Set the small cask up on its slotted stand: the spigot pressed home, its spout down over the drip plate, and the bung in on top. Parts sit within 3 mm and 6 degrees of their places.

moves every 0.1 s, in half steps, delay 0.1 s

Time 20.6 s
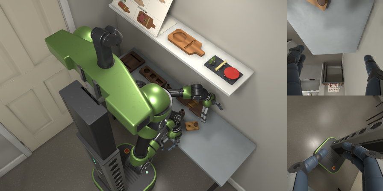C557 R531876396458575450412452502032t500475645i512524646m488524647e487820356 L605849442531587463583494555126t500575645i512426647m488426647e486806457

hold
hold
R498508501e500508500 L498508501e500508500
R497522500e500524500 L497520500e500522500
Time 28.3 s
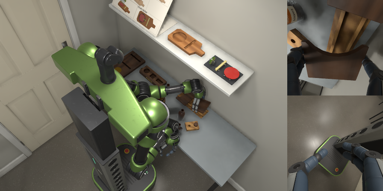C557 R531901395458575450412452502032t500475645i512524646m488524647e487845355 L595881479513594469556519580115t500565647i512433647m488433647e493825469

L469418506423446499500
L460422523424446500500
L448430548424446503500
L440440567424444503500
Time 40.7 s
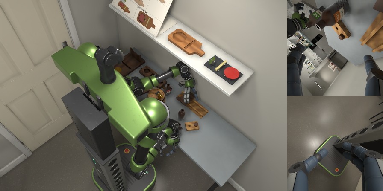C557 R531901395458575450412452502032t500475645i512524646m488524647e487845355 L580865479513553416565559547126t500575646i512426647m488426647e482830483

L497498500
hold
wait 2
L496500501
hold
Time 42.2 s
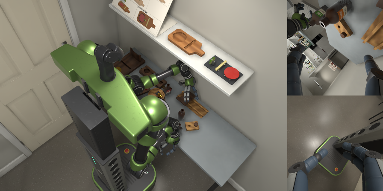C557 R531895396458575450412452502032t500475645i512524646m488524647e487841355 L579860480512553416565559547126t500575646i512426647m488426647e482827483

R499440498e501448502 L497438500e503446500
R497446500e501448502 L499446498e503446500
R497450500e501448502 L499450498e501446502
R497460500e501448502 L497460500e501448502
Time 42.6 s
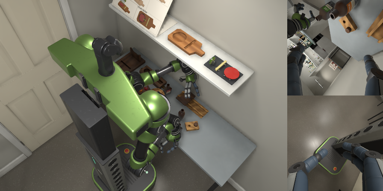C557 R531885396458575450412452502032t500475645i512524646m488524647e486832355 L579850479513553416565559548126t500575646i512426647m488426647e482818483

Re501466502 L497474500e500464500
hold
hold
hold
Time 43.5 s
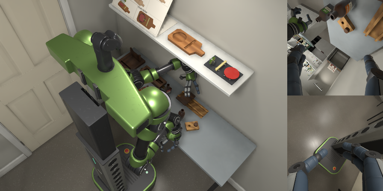C557 R531881396458575450412452502032t500475645i512524646m488524647e487825355 L579849482512560421566555551126t500575646i512426647m488426647e481811483

R497498500 L475576578570506496500
L474580584576508497500
L474582584577508498500
L475578582576510497500
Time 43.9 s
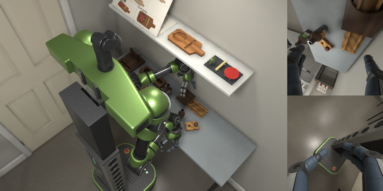C557 R531881396458575450412452502032t500475645i512524646m488524647e487825355 L574863496510587451569529566126t500575646i512426647m488426647e477815480

L478572570566510497500
L483562553553508497500
L491550530532506498500
L496542511
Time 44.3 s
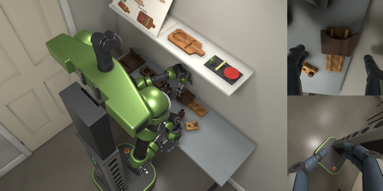C557 R531881396458575450412452502032t500475645i512524646m488524647e487825355 L571876509510599486573503568126t500575646i512426647m488426647e472819476

L500524503
hold
L499500498502500499500
hold
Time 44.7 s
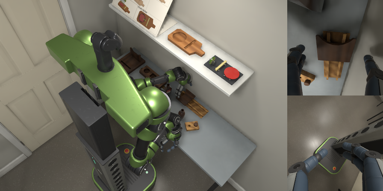C557 R531881396458575450412452502032t500475645i512524646m488524647e487825355 L571880510509599489574500567126t500575646i512426647m488426647e472819475

hold
L499516498
L502534496500498500500
L505550494
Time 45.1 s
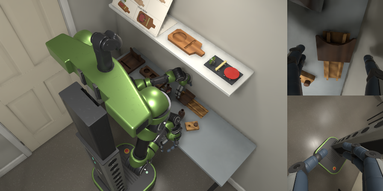C557 R531881396458575450412452502032t500475645i512524646m488524647e487825355 L571882510510599490574500567126t500575646i512426647m488426647e471819475

L507554492
L504554492
L502550493
L504542495
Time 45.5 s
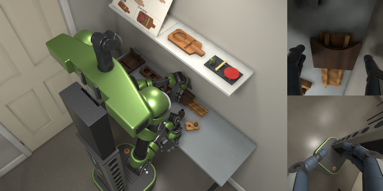C557 R531881396458575450412452502032t500475645i512524646m488524647e487825355 L573891509509599490573500568126t500575646i512426647m488426647e474818475

L502536496
L499522496
L499510498
hold
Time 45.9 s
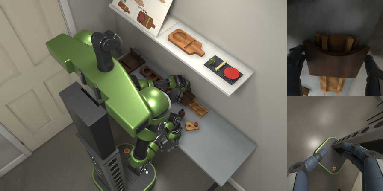C557 R531881396458575450412452502032t500475645i512524646m488524647e487825355 L573897508509599490573500568126t500575646i512426647m488426647e476816476

Lt500496500i500504500m500504500
Lt500490500i500508500m500509500
Lt500493503i500505502m500506502
Lt500481504i500514503m500514503
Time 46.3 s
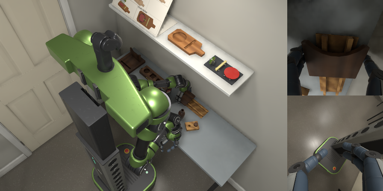C557 R531881396458575450412452502032t500475645i512524646m488524647e487825355 L573897508510599490573500568122t500570646i512431647m488431647e477816476

Lt500470504i500524504m500523504
Lt500467503i500527504m500526504
Li500527504m500527504
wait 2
L497484500
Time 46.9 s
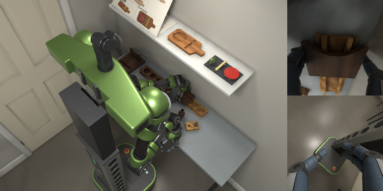C557 R531881396458575450412452502032t500475645i512524646m488524647e487825355 L573897508510599490573500568115t500565647i512433648m488433648e477816476

L497466500499498498500
L490446503490488497500
L479434509478476494500
L465428514461464492500
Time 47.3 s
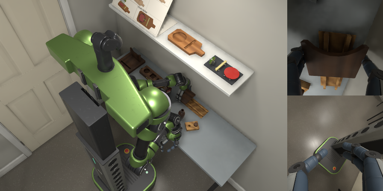C557 R531881396458575450412452502032t500475645i512524646m488524647e487825355 L573891508511599487571501571115t500565647i512433648m488433648e475817475

L455426517450454488500
L446422522441446485500
L438420525435442485500
L433418534433438486500
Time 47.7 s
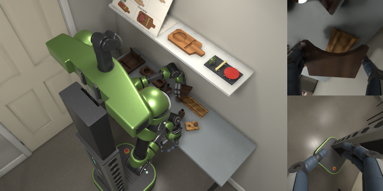C557 R531881396458575450412452502032t500475645i512524646m488524647e487825355 L567880510523592467552517584115t500565647i512433648m488433648e466821477

L426424542433438486500
L420432557435436488500
L415442566436434489500
L410456580438432492500
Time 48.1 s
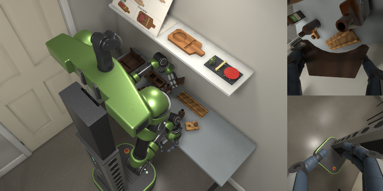C557 R531881396458575450412452502032t500475645i512524646m488524647e487825355 L553865518551567447518552584115t500565647i512433648m488433648e455825479

L406468588439430494500
L402480596442430494500
L399490599445428495500
L396498598446428496500
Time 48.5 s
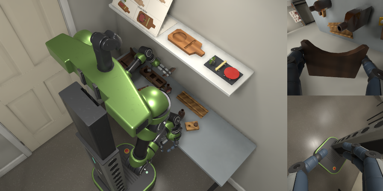C557 R531881396458575450412452502032t500475645i512524646m488524647e487825355 L537859534576546454489579561115t500565647i512433648m488433648e445827480

L395504597448428495500
L393510593448430495500
L392514592447430493500
L389518586447430493500
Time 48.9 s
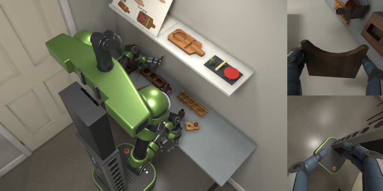C557 R531881396458575450412452502032t500475645i512524646m488524647e487825355 L519859552593531480473594523115t500565647i512433648m488433648e438828480

L387522583447428490500
L386524576446428489500
L387524570445430487500
L389522563443432486500
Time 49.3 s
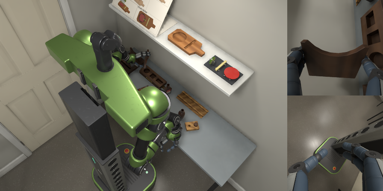C557 R531881396458575450412452502032t500475645i512524646m488524647e487825356 L499863568596524513479596479115t500565647i512433648m488433648e433828479

L395520557442432481500
L402520550440434478500
L410518544439436477500
L418516538436440473500
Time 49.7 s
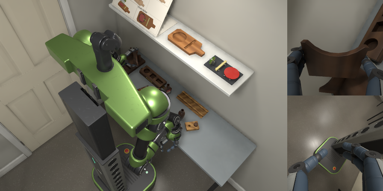C557 R531881396458575450412452502032t500475645i512524646m488524647e487825356 L482867577589523540502585447115t500565647i512433648m488433648e430828479

L429514532435444472500
L440510527434448468500
L450508521433454466500
L461506515439460467500
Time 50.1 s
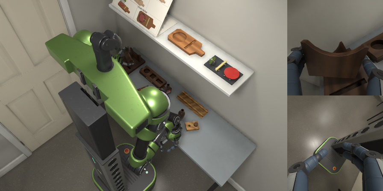C557 R531881396458575450412452502032t500475645i512524646m488524647e487825356 L467870585574529560542550424115t500565647i512433648m488433648e427828480

L472506509443466469500
L481508505451474472500
L484508502457480478500
L490516500473488485500
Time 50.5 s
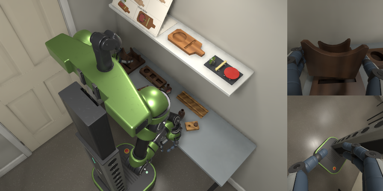C557 R531881396458575450412452502032t500475645i512524646m488524647e487825356 L462872587568537563564513424115t500565647i512433648m488433648e426828482

L494520499487494493500
L499516496
hold
L500500497500500500500
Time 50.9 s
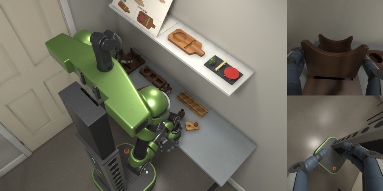C557 R531881396458575450412452502032t500475645i512524646m488524647e487825356 L461875587567540562567502426115t500565647i512433648m488433648e425827484

Lt500471503i500528504m500528504
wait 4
L500498497
hold
hold
L502510496
L502520496
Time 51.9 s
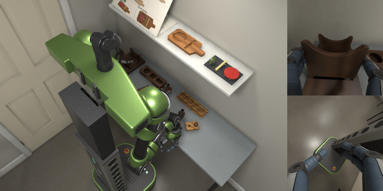C557 R531881396458575450412452502032t500475645i512524646m488524647e487825356 L461875587568540562567502426115t500565647i512433648m488433648e425827484

L502526496
L500524497
L499520498
L499516498
